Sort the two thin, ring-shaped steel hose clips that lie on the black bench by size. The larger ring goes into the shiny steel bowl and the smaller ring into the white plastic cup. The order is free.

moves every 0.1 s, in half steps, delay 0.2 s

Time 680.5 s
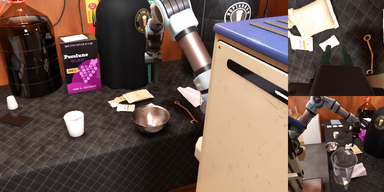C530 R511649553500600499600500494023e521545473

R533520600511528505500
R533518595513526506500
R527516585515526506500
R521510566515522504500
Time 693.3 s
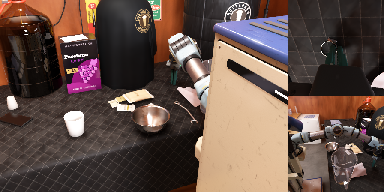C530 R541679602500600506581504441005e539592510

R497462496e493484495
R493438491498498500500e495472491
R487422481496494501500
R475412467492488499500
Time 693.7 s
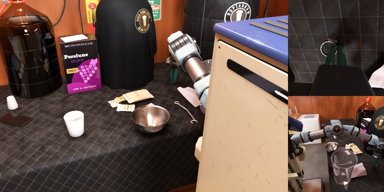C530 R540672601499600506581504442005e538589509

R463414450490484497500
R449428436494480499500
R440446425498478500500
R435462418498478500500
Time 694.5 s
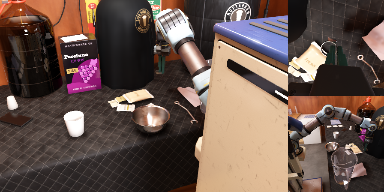C530 R517649573500600501594500467005e522558487

R428498417498478500500
R426500417500480500500
R426500417500478500500
R425500417500478500500
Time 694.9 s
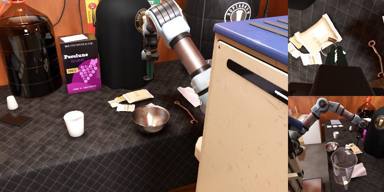C530 R502649555500600500599500483005e515549473

R425498419500478500500
R423498419498478500500
R421500420498478500500
R421500422500478500500
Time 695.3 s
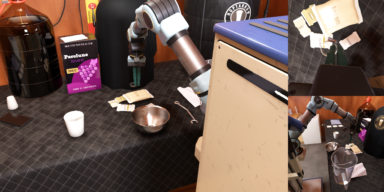C530 R485649537500600500600500500005e511544461

R421500424500478500500
R420498426500480500500
R418498426500480500500
R417500424500478500500
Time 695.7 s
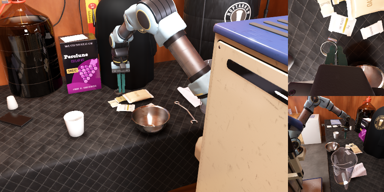C530 R467650521500600500599500516005e506542452

R418500426498478500500
R416498428498478500500e469512464
R416498428500478500500
R416500428500478502500
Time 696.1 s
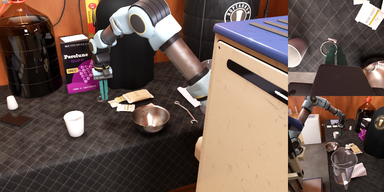C530 R448650505500600500595500532005e500544444

R418500430500478502500
R427500437500478500500
R436500444500480500500
R454498460500486502500
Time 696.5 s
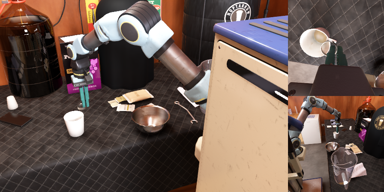C530 R431650490500600500588500548005e494548438

R470498474500492502500
R487498490
R497498496500498500500
hold
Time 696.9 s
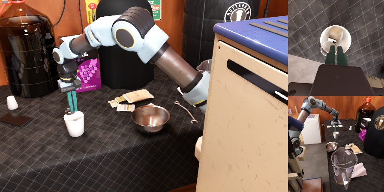C530 R423650484500600500584500554005e491550436

hold
hold
hold
hold
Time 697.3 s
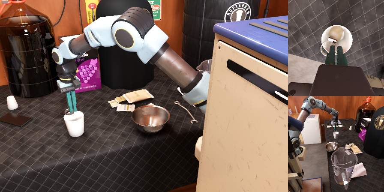C530 R423650484500600500584500554005e491550436

R502500502
hold
R500498502
hold
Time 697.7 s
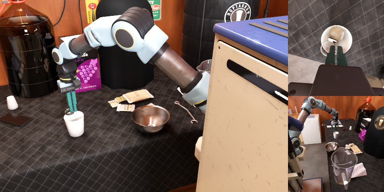C530 R423650484500600500584500554005e491550436

hold
R505514505
R508532511
R508558513
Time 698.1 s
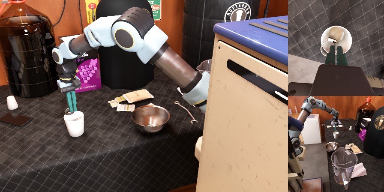C530 R423651485500600500584500554005e491550436

R505576509
R503584506
R502578502
R502560500
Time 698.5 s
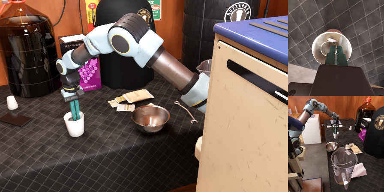C530 R424667487500600500584500554005e487557439

R502538500
R500518500
R500508500500500500510
R500502498500500500505
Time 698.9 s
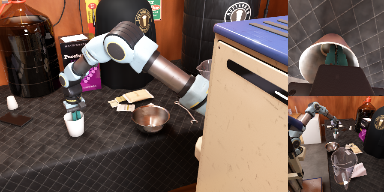C530 R425677487500600500584500554005e484561441

R500500498
hold
hold
hold
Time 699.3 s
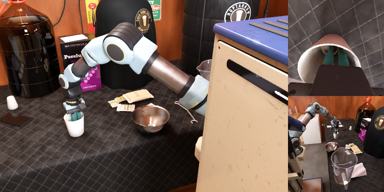C530 R424677487500600500584500554009e483562441

hold
hold
R502482500
R502464500
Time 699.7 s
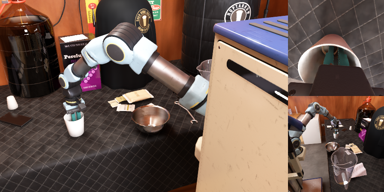C530 R424677487500600500584500554009e483562441

R502442498
R502424498
R502406500
R502398500500500500540
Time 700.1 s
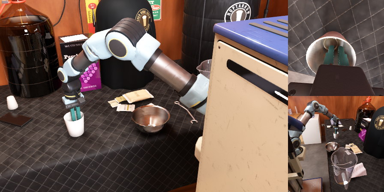C530 R424666487500600500584500554009e487556439

R500394500500500500540
R502394500500500498540
R502406500500500498540
R502422500500500500540
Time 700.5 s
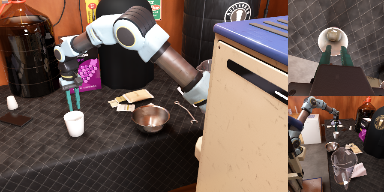C530 R424643487500600500584500554030e494548437

R502444500500500500540
R502464500
R500482500
hold
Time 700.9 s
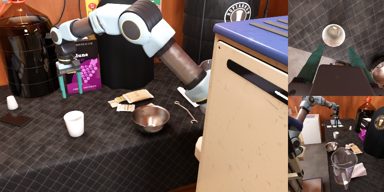C530 R424631487500600500584500554066e497544436

hold
hold
hold
hold
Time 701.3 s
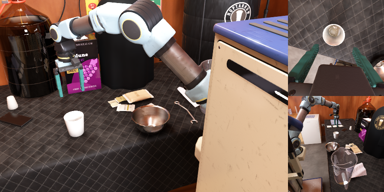C530 R424630487500600500584500554079e497544436

hold
R502498498
hold
hold
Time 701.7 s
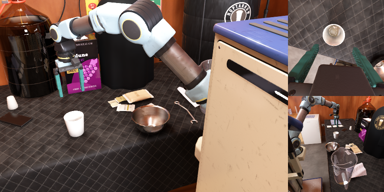C530 R424630487500600500584500554079e497544436

hold
hold
hold
hold
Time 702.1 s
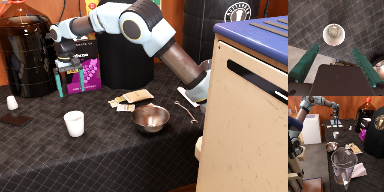C530 R424630486500600500584500554079e497544436

hold
hold
hold
hold
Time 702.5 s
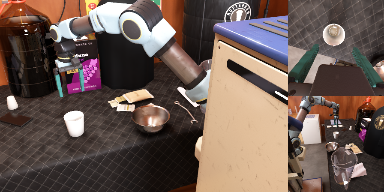C530 R424630486500600500584500554079e497544436

hold
hold
hold
hold
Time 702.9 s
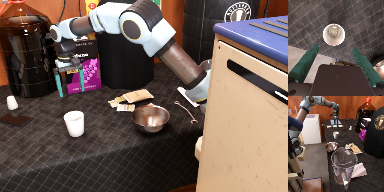C530 R424630486500600500584500554079e497544436

hold
hold
hold
hold
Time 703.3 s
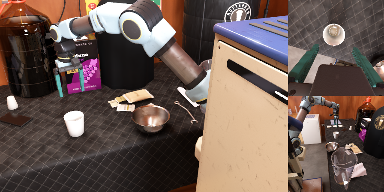C530 R424630486500600500584500554079e497544436

done
